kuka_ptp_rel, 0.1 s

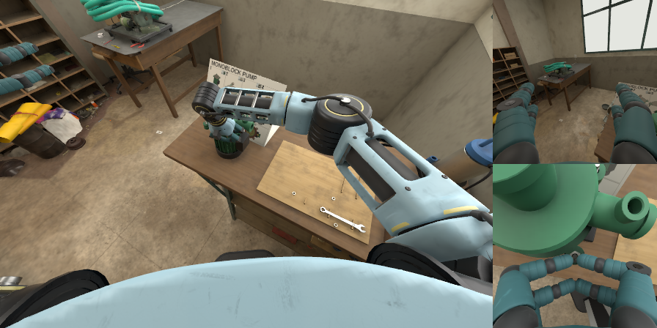R joints 84 -2 -96 62 -111 85 -3, 552 31 193, 26 -17 -95, -35 -94 7, 4, tips 19 -10 108, 19 10 109, -19 7 108, -19 -6 108. L joints -7 48 47 137 -128 60 -83, 477 426 527, 100 4 -7, 3 -99 -14, 112, tips 19 66 131, 19 -66 131, -19 -66 131, -19 66 131. Torso joints 768. Base. Camera 123 -3 674, 53 -4 -84, -8 -100 0

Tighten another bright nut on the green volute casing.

R: PTP_REL {A1 0.61, A2 0.71, A3 -0.69, A4 0.79, A5 0.91, A6 -0.43, A7 -9.96}
R: GRIP(8.6)
